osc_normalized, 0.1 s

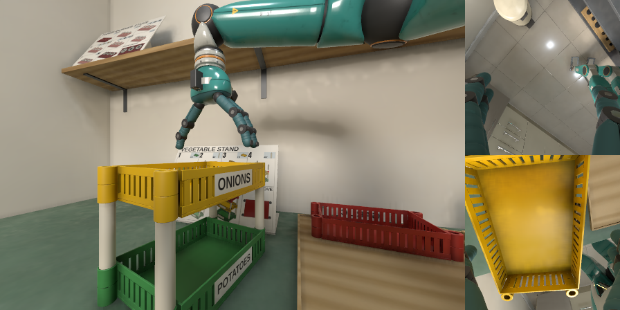R 524 -138 1105, 0 0 -100, -85 -52 0, 126, tips 0 -91 135, 12 89 137, -12 90 136. L 234 522 1116, 0 0 -100, 0 -100 0, 126, tips 0 75 145, 12 -74 147, -12 -74 147. Base. Head -24 0. Camera 189 -36 1088, 91 -41 0, -41 -91 0

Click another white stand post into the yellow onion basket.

[-0.046, -0.106, -0.004, 0.000, -0.003, -0.093, -1.00, 0.000, 0.025, 0.016, 0.000, -0.020, 0.015, 0.000, -0.023, 0.014, 0.000, 0.000, 0.000, 0.000, 0.000, 0.000, -1.00, 0.000, 0.000, 0.000, 0.000, 0.000, 0.000, 0.000, 0.000, 0.000, 0.000, 0.000, 0.000, 0.000, 0.000]
